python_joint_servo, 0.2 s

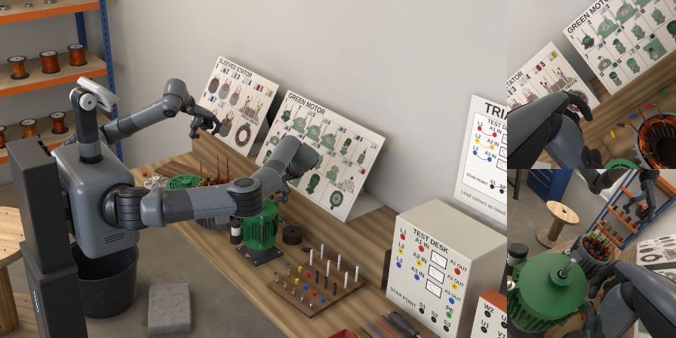R joints 84 52 -75 75 130 -73 -68, 619 -102 185, 0 1 -100, -21 98 0, 5, tips 17 31 108, 25 61 109, 6 44 75, -13 40 66. L joints 34 62 -12 128 53 -100 52, 546 259 289, 0 0 -100, -99 -11 0, 28, tips 17 -16 108, 27 -78 109, 6 -44 75, -13 -40 66. Torso joints 610. Base. Camera -402 -1595 1292, 46 74 -48, 85 -53 0
right.servo_j([1.471, 0.906, -1.307, 1.306, 2.262, -1.272, -1.185])
right.gripper.move(0.005)
right.move_thumb(0.017, 0.031, 0.108)
right.move_index(0.025, 0.061, 0.109)
right.move_middle(0.006, 0.044, 0.075)
right.move_ring(-0.013, 0.040, 0.066)
left.servo_j([0.600, 1.075, -0.215, 2.229, 0.923, -1.752, 0.907])
left.gripper.move(0.028)
left.move_thumb(0.017, -0.016, 0.108)
left.move_index(0.027, -0.078, 0.109)
left.move_middle(0.006, -0.044, 0.075)
left.move_ring(-0.013, -0.040, 0.066)
torso.move(0.610)
base.move(0.000, 0.000, 0.000)

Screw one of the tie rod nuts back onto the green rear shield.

right.servo_j([1.479, 0.713, -1.237, 1.031, 2.242, -1.601, -1.551])
right.gripper.move(0.004)
right.move_middle(0.006, 0.044, 0.074)
right.move_ring(-0.013, 0.040, 0.067)
left.servo_j([0.599, 1.075, -0.213, 2.229, 0.924, -1.752, 0.907])
left.gripper.move(0.029)
left.move_middle(0.006, -0.044, 0.074)
left.move_ring(-0.013, -0.041, 0.066)
